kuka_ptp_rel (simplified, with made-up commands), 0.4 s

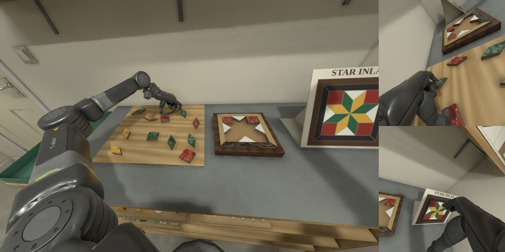R joints 133 18 -83 57 -95 95 -142, 599 -116 1229, 0 0 -100, 100 0 0, 96, tips 15 -12 123, 21 106 124, 4 106 125, -13 107 122, -28 104 102. L joints 93 77 -81 76 112 -66 -43, 519 490 894, 0 0 -100, -80 60 0, 37, tips 15 -11 112, 15 -83 113, 6 -44 74, -10 -40 66, -22 -40 59. Torso joints 200. Base. Head 36 35. Camera 134 54 1292, 58 48 -66, 58 -81 -8

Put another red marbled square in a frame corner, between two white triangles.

R: PTP_REL {A1 -0.02, A2 0.06, A3 0.01, A4 0.01, A5 0.00, A6 -0.02, A7 -0.03}
L: PTP_REL {A1 -2.19, A2 0.80, A3 1.07, A4 -6.27, A5 4.00, A6 -4.02, A7 -10.72}
L: GRIP(37.4)
